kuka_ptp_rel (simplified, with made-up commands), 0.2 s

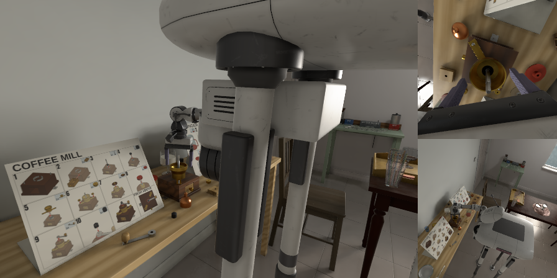R joints 85 98 -91 105 -82 87 -101, 657 -260 139, 1 1 -100, 86 51 1, 96. Torso joints 642. Base. Camera -17 412 490, 59 -77 -24, -79 -61 3

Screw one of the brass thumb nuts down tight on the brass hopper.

PTP_REL {A1 1.11, A2 1.30, A3 1.47, A4 -1.82, A5 1.66, A6 1.36, A7 0.34}
GRIP(75.0)
